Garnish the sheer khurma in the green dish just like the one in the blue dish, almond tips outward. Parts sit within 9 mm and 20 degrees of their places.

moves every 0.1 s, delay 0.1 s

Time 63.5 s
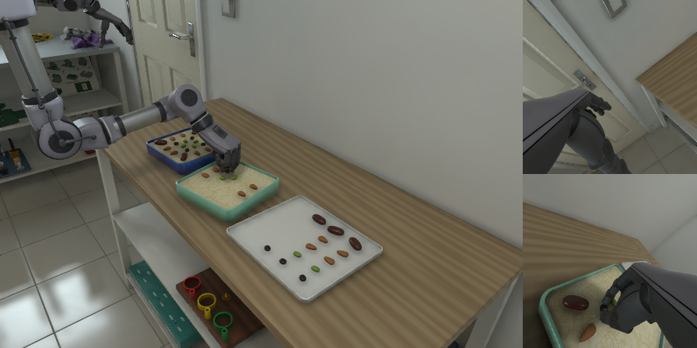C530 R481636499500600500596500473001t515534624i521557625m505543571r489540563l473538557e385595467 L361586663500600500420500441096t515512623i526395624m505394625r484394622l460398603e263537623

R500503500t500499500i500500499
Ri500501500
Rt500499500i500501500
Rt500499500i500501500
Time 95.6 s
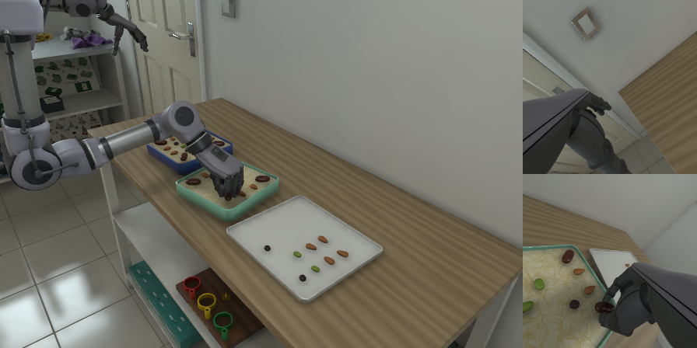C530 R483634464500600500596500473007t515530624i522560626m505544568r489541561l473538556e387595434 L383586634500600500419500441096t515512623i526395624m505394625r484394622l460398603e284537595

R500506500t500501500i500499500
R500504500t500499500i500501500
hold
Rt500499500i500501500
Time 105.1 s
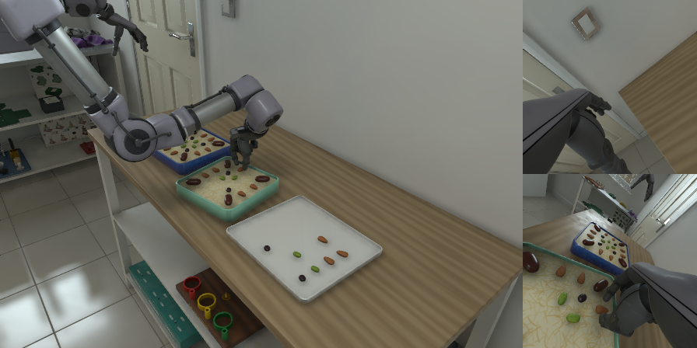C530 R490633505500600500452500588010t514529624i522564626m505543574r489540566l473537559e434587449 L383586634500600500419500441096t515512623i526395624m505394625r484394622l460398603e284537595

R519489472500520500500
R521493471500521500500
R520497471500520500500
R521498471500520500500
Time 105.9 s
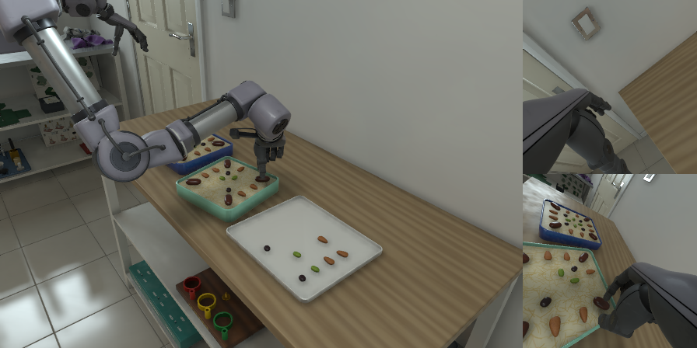C530 R506628483500600500505500600011t515528624i522565626m505543574r489540566l473537559e436585422 L383586634500600500419500441096t515512623i526395624m505394625r484394622l460398603e284537595

R521500471500520499500
R520500471500520500500
R521500471500520500500
R521501470500520499500
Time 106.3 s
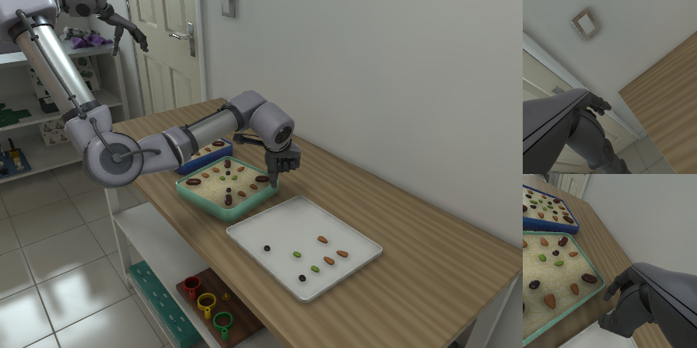C530 R514628471500600500534500594011t515528624i522565626m505543574r489540566l473537559e437581411 L383586634500600500419500441096t515512623i526395624m505394625r484394622l460398603e284537595

R521501471500519499500
R520501471500520500500
R522500471500521500500
R521500471500520499500
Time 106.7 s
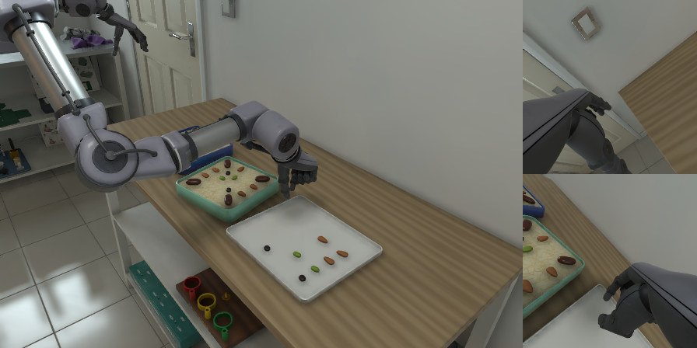C530 R523628459500600500559500581011t515528624i522565626m505543574r489540566l473537559e438577403 L383586634500600500419500441096t515512623i526395624m505394625r484394622l460398603e284537595

R521502471500520499500
R521503471500520500500
R520505472500520500500
R520507472499520499500
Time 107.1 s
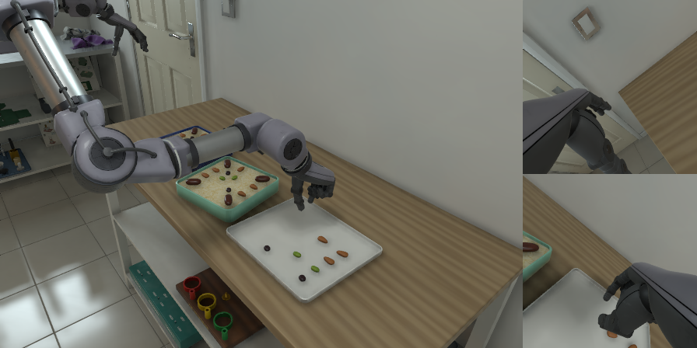C530 R532629447500600501580500560011t515528624i522565626m505543574r489540566l473537559e439574400 L383586634500600500419500441096t515512623i526395624m505394625r484394622l460398603e284537595

R519512473499520499500
R516515478499518500500
R509510487500511500500
R503504496
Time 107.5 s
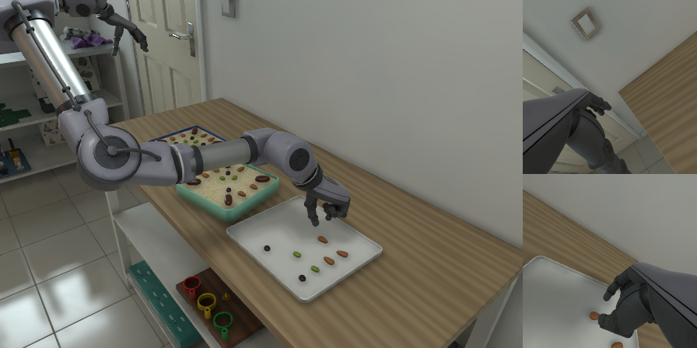C530 R539633436500600500593500536011t515528624i522565626m505543574r489540566l473537559e440575402 L383586634500600500419500441096t515512623i526395624m505394625r484394622l460398603e284537595

hold
hold
hold
R500503501
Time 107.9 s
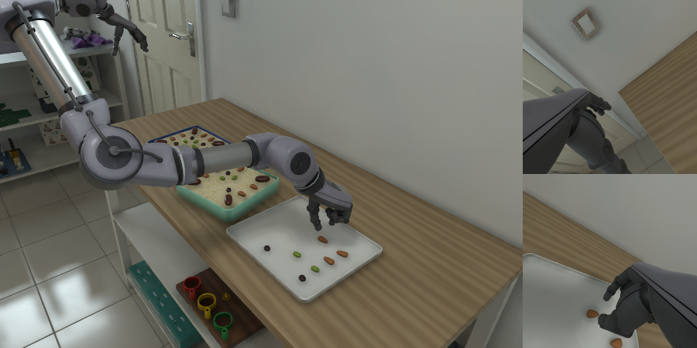C530 R540634435500600501595500533011t515528624i522565626m505543574r489540566l473537559e440575402 L383586634500600500419500441096t515512623i526395624m505394625r484394622l460398603e284537595

R499515502499498500500
R499528503499496500500
R499526503500496500500
R500516502t500502500i500498500
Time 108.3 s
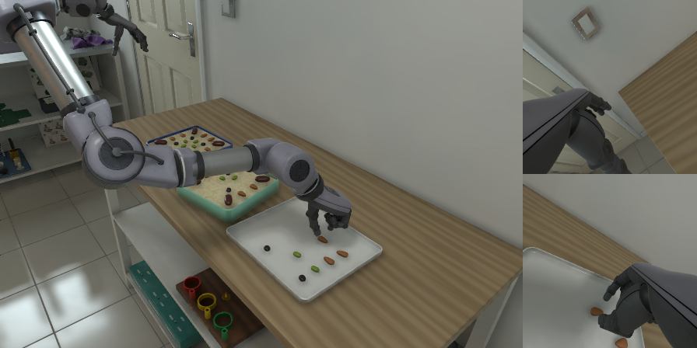C530 R540640435500600500594500535011t515528624i522565626m505543574r489540566l473537559e440577406 L383586634500600500419500441096t515512623i526395624m505394625r484394622l460398603e284537595

R500507500t500505500i500495500
Ri500495500
R500501500t500504500i500494500
Rt500504500i500494500
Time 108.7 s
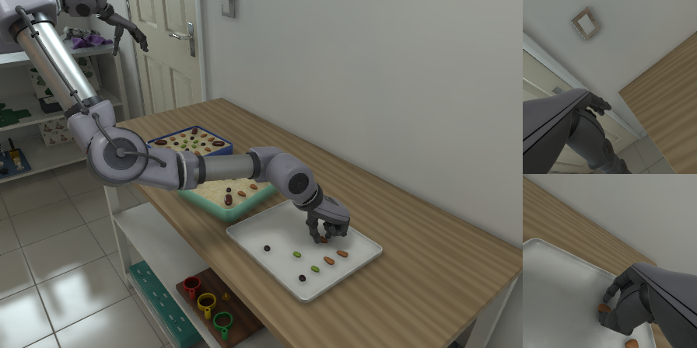C530 R540644436500600500593500537006t515532624i522561626m505543574r489540566l473537559e440578409 L383586634500600500419500441096t515512623i526395624m505394625r484394622l460398603e284537595

Rt500504500i500494500
Rt499500500
Rt500502499i500496498m500500499r500500499
Rm500500498r500500498l500500499
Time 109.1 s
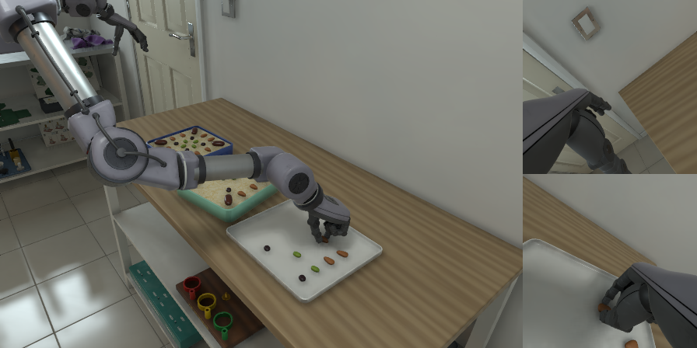C530 R540644436500600500593500537002t515534625i521557627m505543574r489540566l473537559e440578409 L383586634500600500419500441096t515512623i526395624m505394625r484394622l460398603e284537595

R499500499l500500498
R499494500i500498499m500500498r500500498
R499486501500499500500
R497477505500492500500
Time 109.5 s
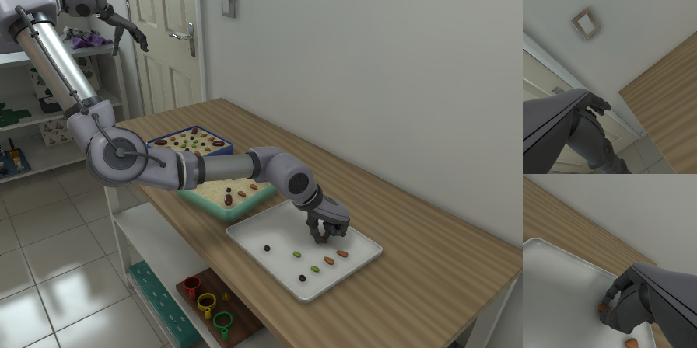C530 R540644436500600500593500537002t515533624i521557626m505544572r489540564l473538557e440578408 L383586634500600500419500441096t515512623i526395624m505394625r484394622l460398603e284537595

R493474511500485500500
R489475516500481500500
R487479520500480500500
R484484523500480501500
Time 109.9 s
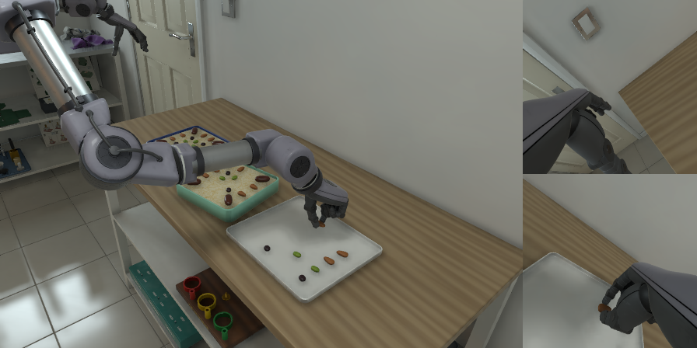C530 R537634440501600500585500553002t515533624i521557625m505544571r489540563l473537557e440575402 L383586634500600500419500441096t515512623i526395624m505394625r484394622l460398603e284537595

R483488525500480501500
R482493527501480500500
R482496527501480500500
R481498527500480501500
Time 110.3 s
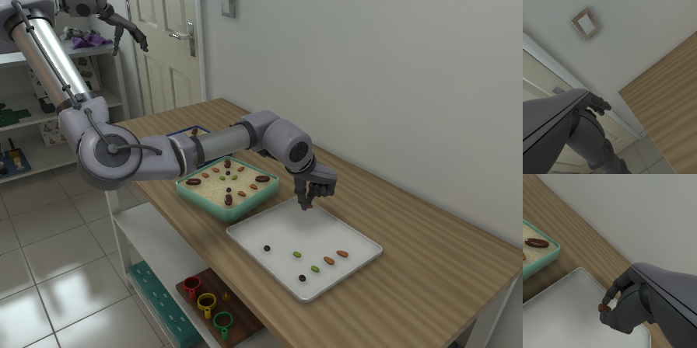C530 R530628450501600500567500574002t515533624i521557625m505544571r489540563l473537557e440574400 L383586634500600500419500441096t515512623i526395624m505394625r484394622l460398603e284537595

R482498528500480501500
R482500527500481500500
R482500527501481500500
R481500528501480501500
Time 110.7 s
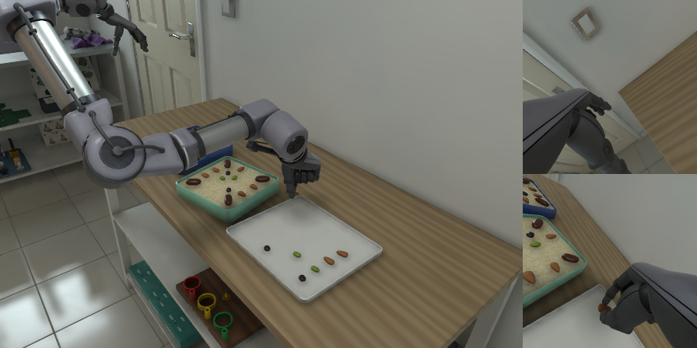C530 R523628461501600499543500590002t515533624i521557625m505544571r489540563l473537557e441576405 L383586634500600500419500441096t515512623i526395624m505394625r484394622l460398603e284537595

R482500528500480501500t502503499
R482500527500481500500
R481500527500481500500
R481500527500480501500
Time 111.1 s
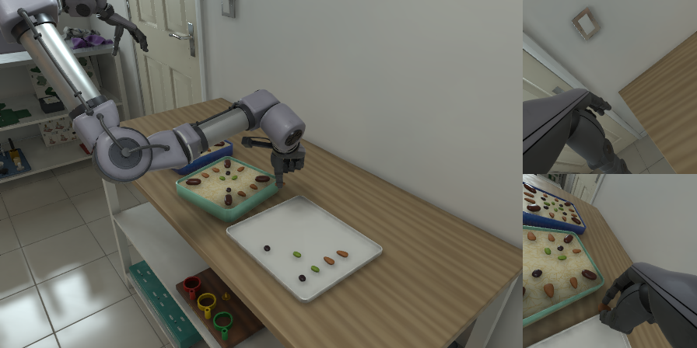C530 R515628473501600500516500599002t516534624i521557626m505544571r489540563l473537557e441580414 L383586634500600500419500441096t515512623i526395624m505394625r484394622l460398603e284537595

R482500528500480501500
R482501527500480500500
R482502527500481500500
R482502527500481500500
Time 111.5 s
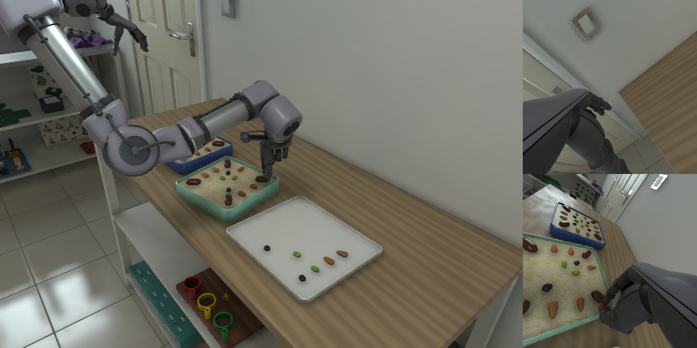C530 R507628484501600500487500599002t516534624i521557626m505544571r489540563l473537557e441583426 L383586634500600500419500441096t515512623i526395624m505394625r484394622l460398603e284537595

R482503528500480501500
R482506526500481501500
R483508524500482500500t500502500
R489506515500488500500
